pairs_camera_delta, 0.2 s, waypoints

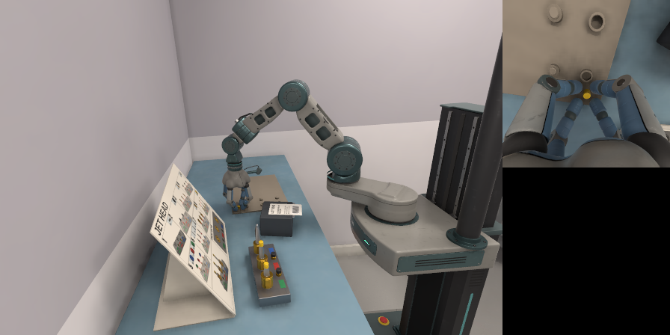R -53 154 1138, 6 93 35, -48 34 -81, 24, tips 0 -22 157, 22 0 157, 0 21 157, -21 0 157. Base. Camera 568, -6 -93 -35

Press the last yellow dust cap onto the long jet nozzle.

position x=+0 y=-1 z=+0 grip=-9 thumb thumb_x=+0 thumb_y=+5 thumb_z=+0 index index_x=-5 index_y=+0 index_z=+0 middle middle_x=+0 middle_y=-4 middle_z=+0 ring ring_x=+5 ring_y=+0 ring_z=+0 | base forward=+0 left=+0 turn_left=+0.0
